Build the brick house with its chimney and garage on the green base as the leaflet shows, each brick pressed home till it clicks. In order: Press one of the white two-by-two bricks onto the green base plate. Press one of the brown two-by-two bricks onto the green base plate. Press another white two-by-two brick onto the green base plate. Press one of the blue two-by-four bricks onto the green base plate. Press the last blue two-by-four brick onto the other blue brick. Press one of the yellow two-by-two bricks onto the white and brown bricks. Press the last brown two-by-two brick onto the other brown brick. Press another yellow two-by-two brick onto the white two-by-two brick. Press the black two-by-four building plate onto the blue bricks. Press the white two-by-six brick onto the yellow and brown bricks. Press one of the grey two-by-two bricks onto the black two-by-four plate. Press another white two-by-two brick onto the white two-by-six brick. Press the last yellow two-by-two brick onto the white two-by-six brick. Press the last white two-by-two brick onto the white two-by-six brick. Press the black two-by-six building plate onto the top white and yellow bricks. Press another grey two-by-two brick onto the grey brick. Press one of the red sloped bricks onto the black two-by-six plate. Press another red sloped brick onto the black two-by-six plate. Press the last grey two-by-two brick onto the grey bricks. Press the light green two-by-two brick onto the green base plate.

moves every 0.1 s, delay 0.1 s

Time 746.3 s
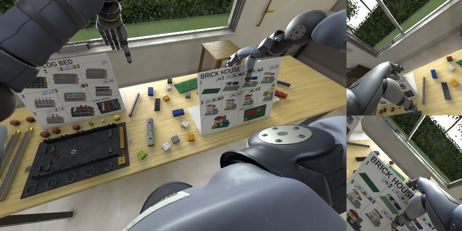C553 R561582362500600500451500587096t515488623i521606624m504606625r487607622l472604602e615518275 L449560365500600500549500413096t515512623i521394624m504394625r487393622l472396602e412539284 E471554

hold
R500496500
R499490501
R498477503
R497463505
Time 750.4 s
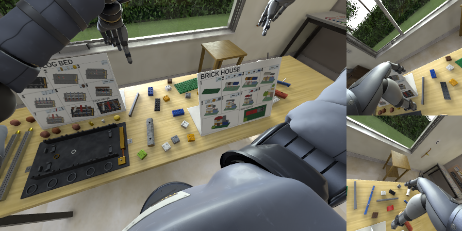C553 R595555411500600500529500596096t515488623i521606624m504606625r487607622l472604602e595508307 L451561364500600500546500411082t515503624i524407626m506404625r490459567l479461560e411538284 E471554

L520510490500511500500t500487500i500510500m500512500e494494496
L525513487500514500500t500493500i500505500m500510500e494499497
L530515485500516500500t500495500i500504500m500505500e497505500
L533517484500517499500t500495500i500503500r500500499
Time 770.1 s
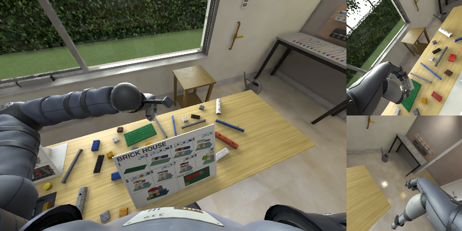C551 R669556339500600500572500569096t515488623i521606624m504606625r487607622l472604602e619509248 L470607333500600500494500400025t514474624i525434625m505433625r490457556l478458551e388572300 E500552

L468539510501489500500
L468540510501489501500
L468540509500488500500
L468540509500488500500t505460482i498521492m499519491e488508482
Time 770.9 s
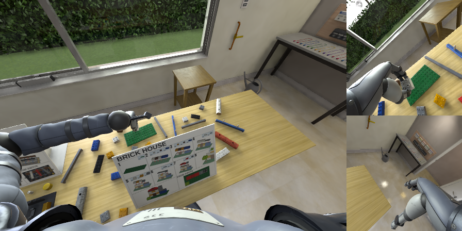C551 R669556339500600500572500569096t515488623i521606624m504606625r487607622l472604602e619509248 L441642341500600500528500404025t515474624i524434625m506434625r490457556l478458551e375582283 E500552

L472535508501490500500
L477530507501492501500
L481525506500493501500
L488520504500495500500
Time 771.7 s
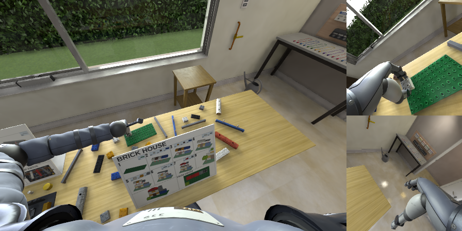C551 R669556339500600500572500569096t515488623i521606624m504606625r487607622l472604602e619509248 L425666346500600500547500412025t515474624i524434625m506434625r490457556l478458551e376590278 E500552

hold
hold
L501500500
hold
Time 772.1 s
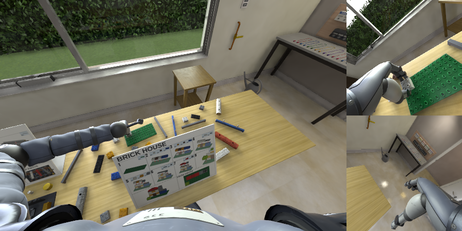C551 R669556339500600500572500569096t515488623i521606624m504606625r487607622l472604602e619509248 L425666346500600500547500412025t515474624i524434625m506434625r490457556l478458551e376590278 E500552

hold
hold
L498502501497501497500
L497505503493502495500
L497506504492501495500
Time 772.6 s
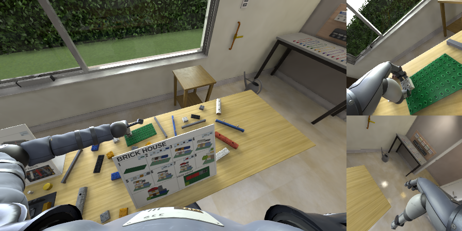C551 R669556339500600500572500569096t515488623i521606624m504606625r487607622l472604602e619509248 L425667346501600498546497411025t515474624i524434625m506434625r490457556l478458551e376590278 E500552

L499506503492500496500e502495507
L499504502
L500502500499500499500
L500502497
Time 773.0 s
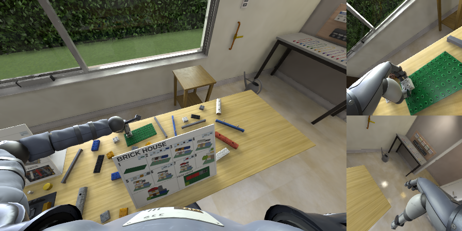C551 R669556339500600500572500569096t515488623i521606624m504606625r487607622l472604602e619509248 L425669347507599488545486412025t515474624i524434625m506434625r490457556l478458551e376588280 E500552

L500502496501500501500t504459481i497522492
L502502495507500504500
L503503495512500506500
L502506496509500504500
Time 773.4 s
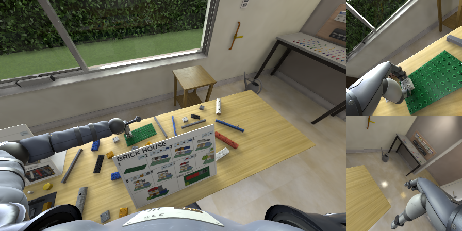C551 R669556339500600500572500569096t515488623i521606624m504606625r487607622l472604602e619509248 L425670346505600492545491411025t515474624i523434625m506434625r490457556l478458551e376589279 E500552

L501508498
L500511499
L500512499t505458480i498523491m500520491
Lt506457479i498522492
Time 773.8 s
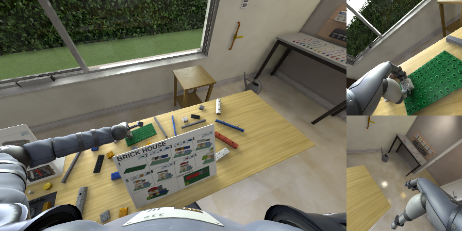C551 R669556339500600500572500569096t515488623i521606624m504606625r487607622l472604602e619509249 L425671347501600501545500411025t515474624i523434625m506434624r490457556l478458551e376591278 E500552

L500511499
hold
L501511499
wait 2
L501505499t502477493i498511497m498510497
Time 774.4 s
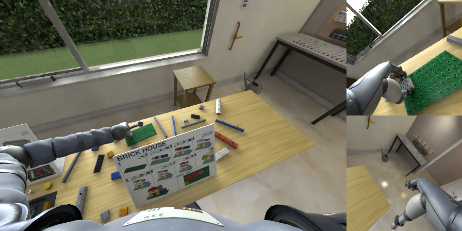C551 R669556339500600500572500569096t515488623i521606624m504606625r487607622l472604602e619509249 L425671347501600501546500411025t515474624i524434625m508434624r490457556l478458551e376591279 E500552

L500500499t500501500i500501500m500501500
L500499500t500502500i500499500m500499500
L500498500t500502500i500498500m501498500
L500495500501500500500t500502500i500496500m501496500
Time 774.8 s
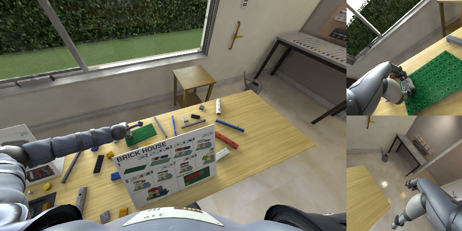C551 R669556339500600500572500569096t515488623i521606624m504606625r487607622l472604602e619509248 L425670345501600500545499411029t515477624i524432625m508432625r490457556l478458551e376591277 E500552

L500491500t500507500i500492500m500492500r500501502l500501501
L502484501501501500500t500512500i500487500m499487500r500500504l501503503
L506479503501504499500t500510500i500490500m499490500r500501505l500501504
L515482506501509499500t500505500m499495500r500501503l500501503
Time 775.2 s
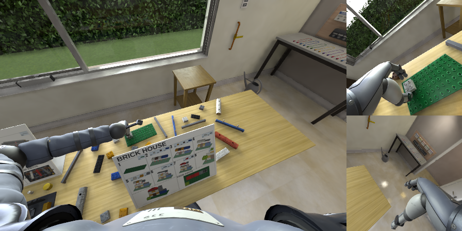C551 R669556339500600500572500569096t515488623i521606624m504606625r487607622l472604602e619509248 L426665346501600501544501410049t515485624i524422625m507422625r490457559l478460553e375590277 E500552

L523490509500513499500m499499500r500503504l501501506e504495510
L528496511500515498500r500502504e507497513
L530499511501516498500r500501504
L531500511501517498500
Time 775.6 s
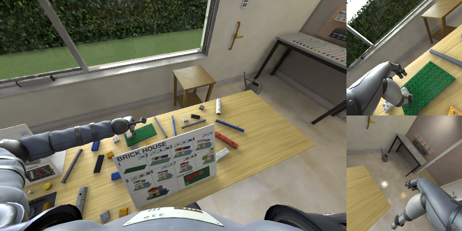C551 R669556339500600500572500569096t515488623i521606624m504606625r487607622l472604602e619509248 L436661350504600501525500403054t515488624i524419625m506419625r490460564l479461559e376587281 E500552

L530501512500517497500
L530501512500517497500r500500501
L531501511500517498500
L531501511500517498500e514498516
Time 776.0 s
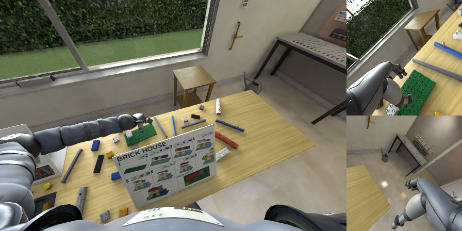C551 R669556339500600500572500569096t515488623i521606624m504606625r487607622l472604602e619509248 L450662355508600500500500400054t515488624i524419625m506419625r490460566l479461559e381589286 E500552

L530500512500517497500e514496517
L530500512500517497500e515496517
L530501511500517498500e517496517
L530501509500517498500e518495517
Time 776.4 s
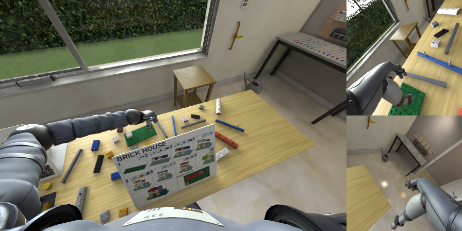C551 R669556339500600500572500569096t515488623i521606624m504606625r487607622l472604602e619509248 L464662360511599497473500404054t515488624i524419625m506419625r490460566l479461559e388587294 E500552

L529501506499517498500e518494516
L528500501499517498500e517492516
L526500498499516498500
L525501494499516498500
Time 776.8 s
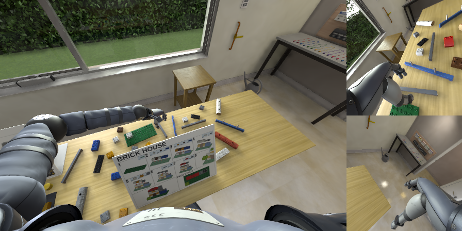C551 R669556339500600500572500569096t515488623i521606624m504606625r487607622l472604602e619509248 L477662362512599493449500414054t515488624i524419625m506419625r490460566l479461559e396585301 E500552

L525501491499517498500
L524501488499517498500
L523500487499517498500
L523501486498517498500
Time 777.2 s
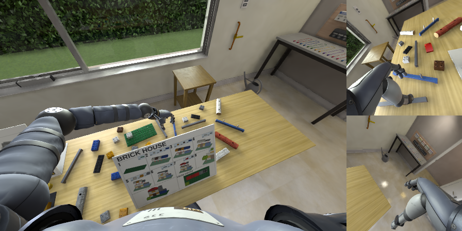C551 R669556339500600500572500569096t515488623i521606624m504606625r487607622l472604602e619509248 L487663358512599488429500429054t515488624i524419625m506419625r490460566l479461559e403582306 E500552

L523501486498517499500
L524501485498517499500
L523501485498517499500e518508504
L523501485498518499500e520508504
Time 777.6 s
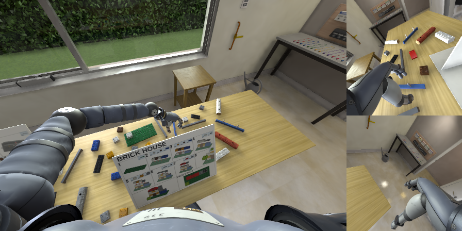C551 R669556339500600500572500569096t515488623i521606624m504606625r487607622l472604602e619509248 L499663350510598481412500452054t515488624i524419625m506419625r490460566l479461559e411585309 E500552

L524501486498517499500
L523501486498516499500
L521501487499515499500
L518502489499513499500
